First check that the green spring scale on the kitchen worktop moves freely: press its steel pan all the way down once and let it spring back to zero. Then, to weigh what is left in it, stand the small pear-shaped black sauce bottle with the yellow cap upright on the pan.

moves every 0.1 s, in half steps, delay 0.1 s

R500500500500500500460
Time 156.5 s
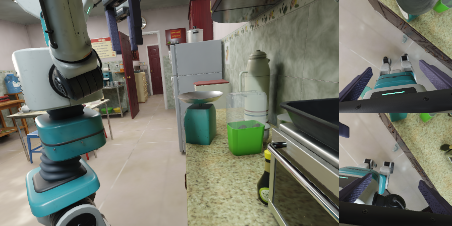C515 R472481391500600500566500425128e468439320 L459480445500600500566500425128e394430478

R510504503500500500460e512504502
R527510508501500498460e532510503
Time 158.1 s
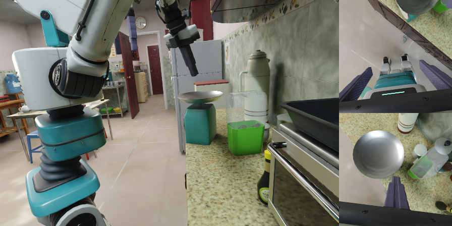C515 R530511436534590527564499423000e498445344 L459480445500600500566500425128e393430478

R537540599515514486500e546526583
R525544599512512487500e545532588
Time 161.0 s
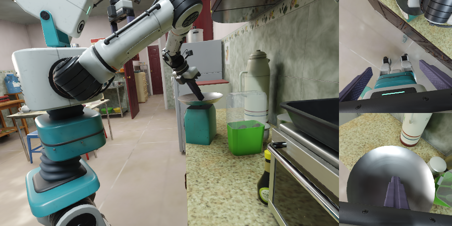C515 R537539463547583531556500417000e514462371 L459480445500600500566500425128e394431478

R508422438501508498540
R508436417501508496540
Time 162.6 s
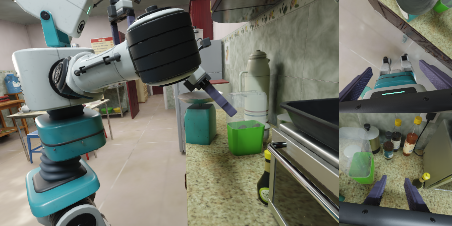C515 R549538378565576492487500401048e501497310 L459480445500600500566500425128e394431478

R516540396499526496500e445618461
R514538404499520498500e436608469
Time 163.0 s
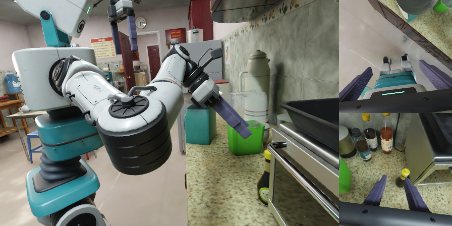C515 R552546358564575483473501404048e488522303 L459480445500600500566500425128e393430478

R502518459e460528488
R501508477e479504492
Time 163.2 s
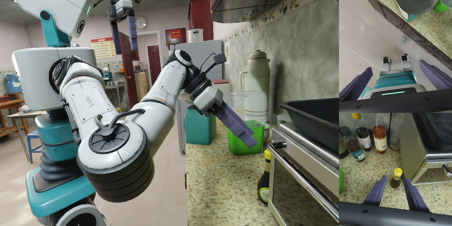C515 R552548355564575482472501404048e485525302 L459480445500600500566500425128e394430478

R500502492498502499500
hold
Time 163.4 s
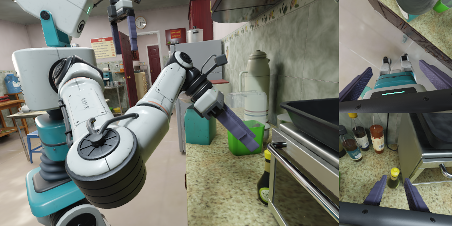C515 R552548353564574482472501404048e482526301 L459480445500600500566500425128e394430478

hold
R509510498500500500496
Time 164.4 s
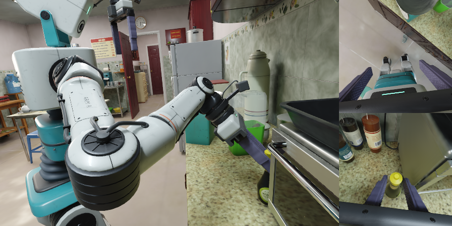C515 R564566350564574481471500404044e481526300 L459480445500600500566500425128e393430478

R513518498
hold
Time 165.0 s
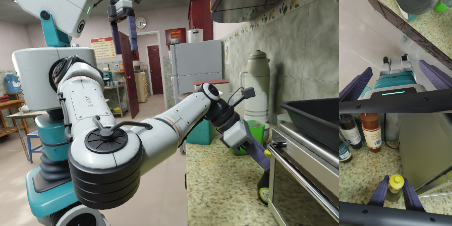C515 R567569349564574481472500404025e481525300 L459480445500600500566500425128e394430478

hold
hold
R497482503500500500493
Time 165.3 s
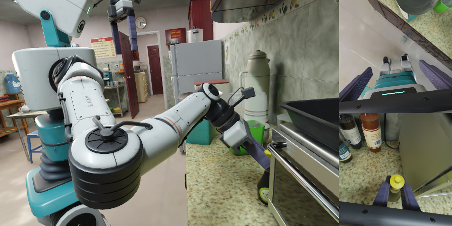C515 R567569349564574481472500404025e481525300 L459480445500600500566500425128e394430478

R495462511500500500504
R488438526
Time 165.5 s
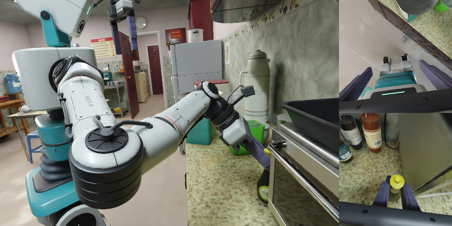C515 R566565350564575481472500404025e482525300 L459480445500600500566500425128e394430478

R481422544
R474416561500490500500
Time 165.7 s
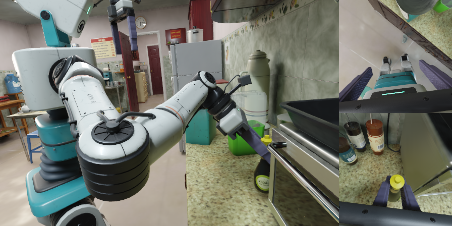C515 R564557355564574481472500404025e487521302 L459480445500600500566500425128e394430478

R471420571500480500500
R466424578501474498500
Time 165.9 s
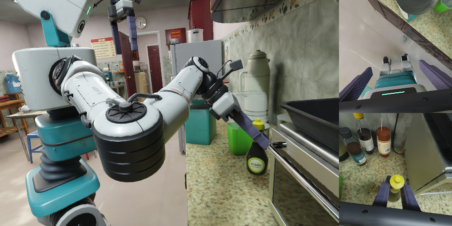C515 R562550360565575485477500403025e489518303 L459480445500600500566500425128e394430478

R465426583501470498500
R466430586500464500500
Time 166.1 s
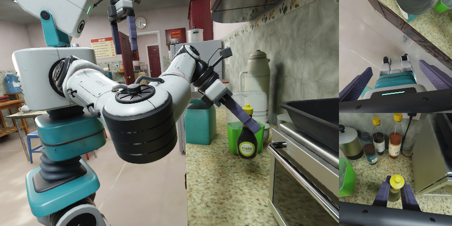C515 R557540371567574493490500400025e496510305 L459480445500600500566500425128e394430478

R466434586500462500500
R467438584500462500500
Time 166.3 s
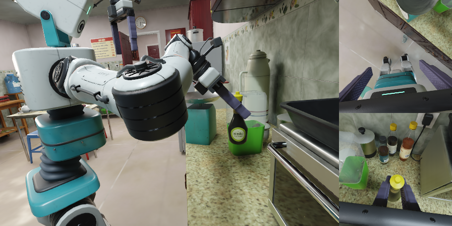C515 R554533381567574503504500400025e499504307 L459480445500600500566500425128e394430478

R467442582502462501500
R469444583502462501500
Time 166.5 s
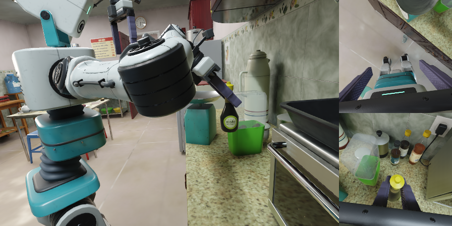C515 R551528387566574510515499401025e500500308 L459480445500600500566500425128e394430478

R472444581500462500500
R477442583501462498500
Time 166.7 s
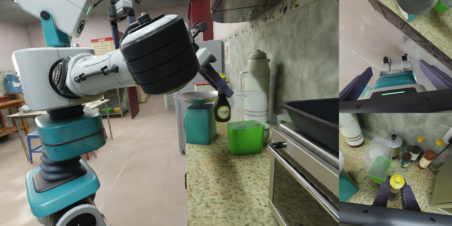C515 R547521399563575521532499405025e502489312 L459480445500600500566500425128e394430478

R483444587502460499500
R484446589502460501500e509444532
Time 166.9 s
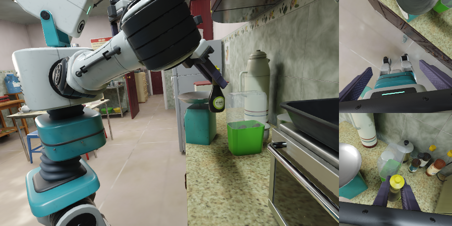C515 R545515408559575530546500411025e503482314 L459480445500600500566500425128e394430478

R483448593502462501500
R482456601501462498500
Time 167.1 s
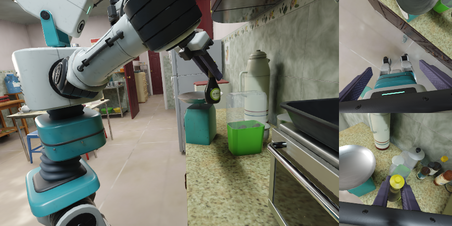C515 R543510418554575538558500418025e504475319 L459480445500600500566500425128e394430478

R483464608501464498500
R485476612502466501500
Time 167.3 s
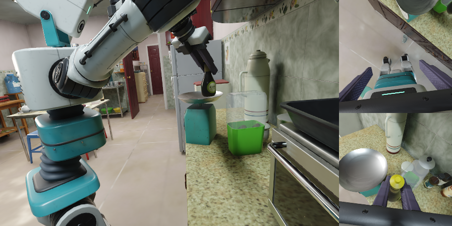C515 R541506427550575544566499425025e505471322 L459480445500600500566500425128e394430478

R489488614502470501500
R492502612502474499500e520468581
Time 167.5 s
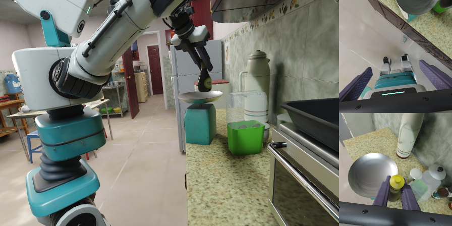C515 R539504442542575551577500436025e507462333 L459480445500600500566500425128e394430478

R494514611502482499500e521478585
R497530601502490499500
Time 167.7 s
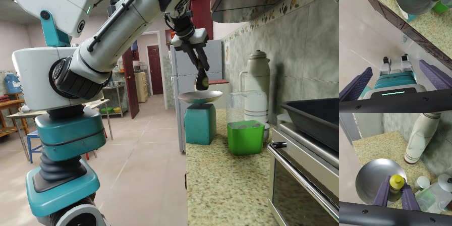C515 R539505451539575553580500441025e508460338 L459480445500600500566500425128e394430478

R499542587
R501548561
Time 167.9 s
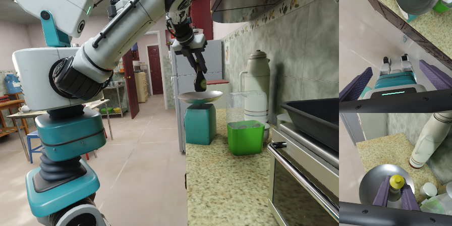C515 R538509462538575555582500443025e510458348 L459480445500600500566500425128e394430478

R500546534
R502536513
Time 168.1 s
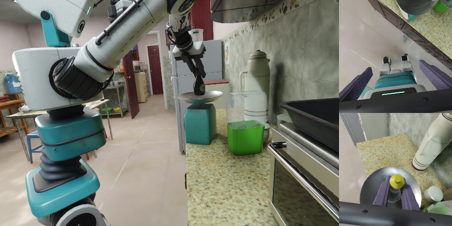C515 R538516469538574555582500443025e511457357 L459480445500600500566500425128e394430478

R501526504
R502512501
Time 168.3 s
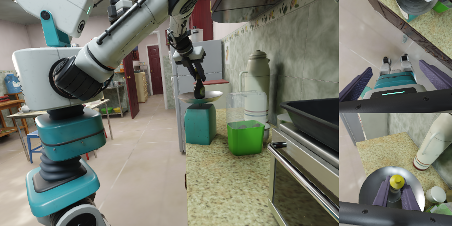C515 R538519469538574555582500443025e511458358 L459480445500600500566500425128e394430478

R501504498
hold
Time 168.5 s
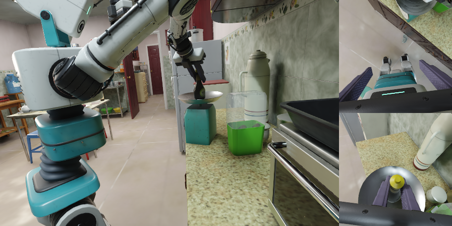C515 R538519469538574555582500443025e511458358 L459480445500600500566500425128e394430478

hold
hold
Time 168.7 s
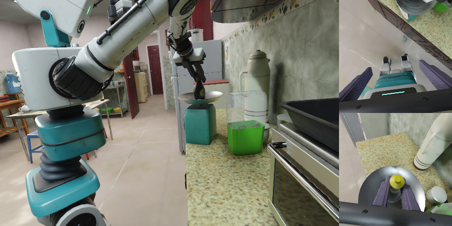C515 R538519469538574555582500443025e511458358 L459480445500600500566500425128e394430478

hold
hold
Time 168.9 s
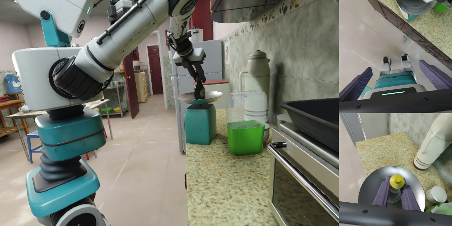C515 R538519469538574555582500443025e511458358 L459480445500600500566500425128e394430478

hold
hold
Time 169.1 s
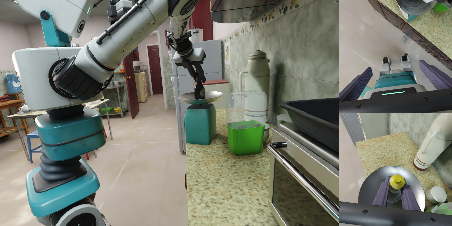C515 R538519469538574555582500443025e511458358 L459480445500600500566500425128e394430478

hold
hold
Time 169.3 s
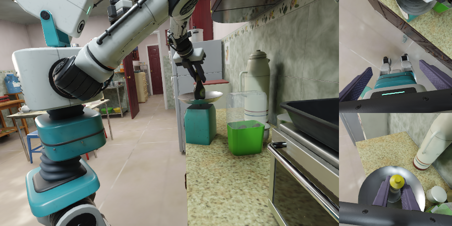C515 R538519469538574555582500443025e511458358 L459480445500600500566500425128e394430478

R500502500500500500532
hold
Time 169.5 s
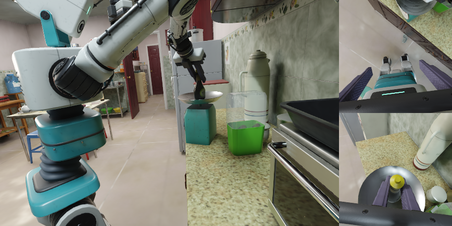C515 R538519469538574555582500443025e511458358 L459480445500600500566500425128e394430478

hold
hold
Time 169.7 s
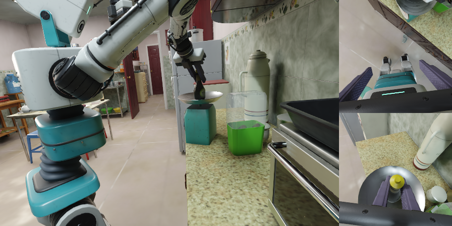C515 R538519469538574555582500443035e511458358 L459480445500600500566500425128e394430478

hold
hold
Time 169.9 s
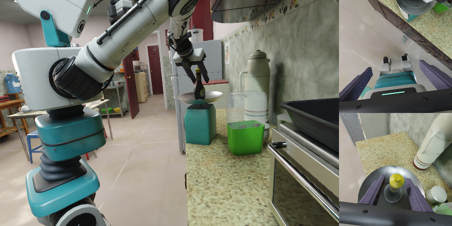C515 R538519469538574555582500443057e511458358 L459480445500600500566500425128e394430478

R497496497
R489492486
R481484472
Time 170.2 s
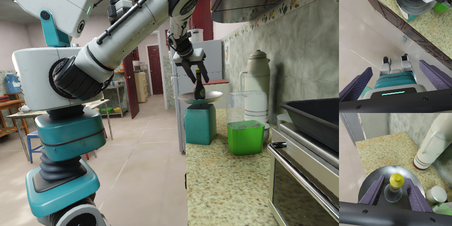C515 R538519469538574555582500443057e511458356 L459480445500600500566500425128e394430478

R470474454e491500452
R459466440e489502438
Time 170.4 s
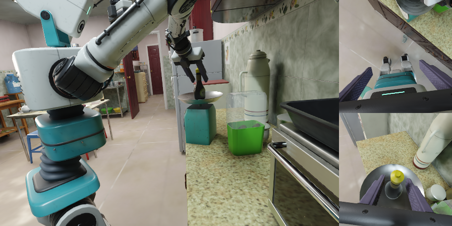C515 R535517465538574555582500443057e510458351 L459480445500600500566500425128e394431478

R453458432e485502433
R452456431e480504434
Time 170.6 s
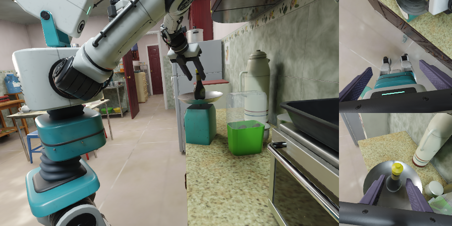C515 R532514460539574555582500443057e509458347 L459480445500600500566500425128e394430478

R458460439
R467466450
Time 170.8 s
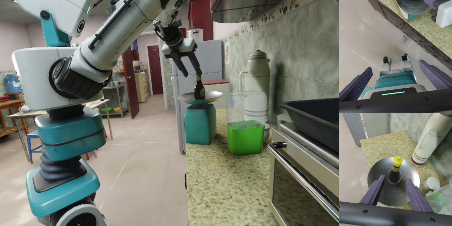C515 R525508450539574556582500443057e506459337 L459480445500600500566500425128e394431478

R475474465
R483484478
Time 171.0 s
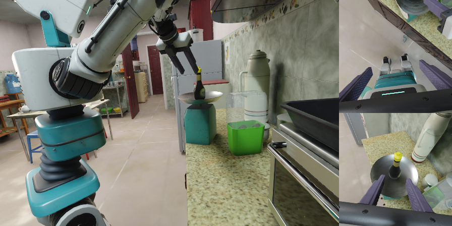C515 R522505445539574555582500443057e505459333 L459480445500600500566500425128e394431478

hold
hold
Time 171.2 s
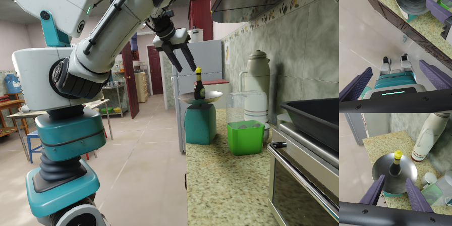C515 R521503444539574555582500443057e504459332 L459480445500600500566500425128e394431478

R502500501
hold
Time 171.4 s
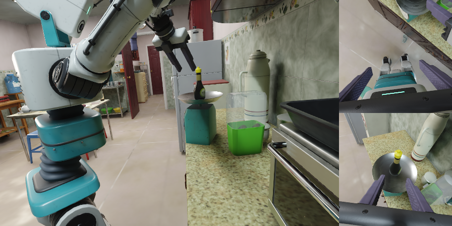C515 R521503444538574555582500443057e504459332 L459480445500600500566500425128e394431478

hold
hold
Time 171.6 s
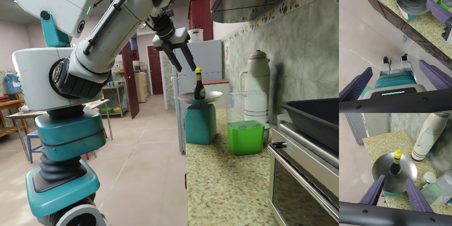C515 R521503444538574555582500443057e504459332 L459480445500600500566500425128e394431478

hold
hold
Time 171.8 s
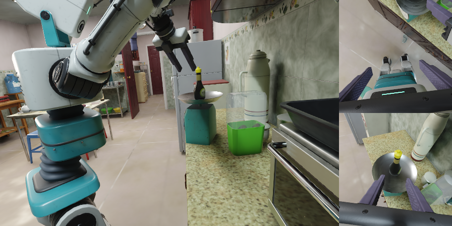C515 R521503444538574555582500443057e504459332 L459480445500600500566500425128e394431478

hold
hold
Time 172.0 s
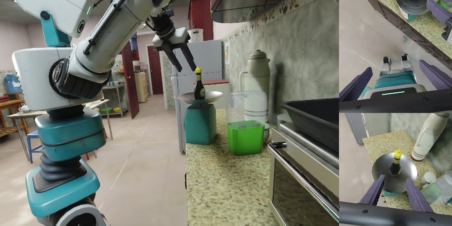C515 R521503444538574555582500443057e504459332 L459480445500600500566500425128e394431478

hold
hold
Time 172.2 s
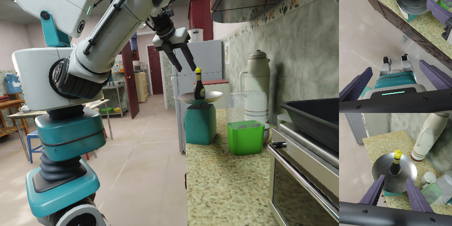C515 R521503444538574555582500443057e504459332 L459480445500600500566500425128e394431478

done
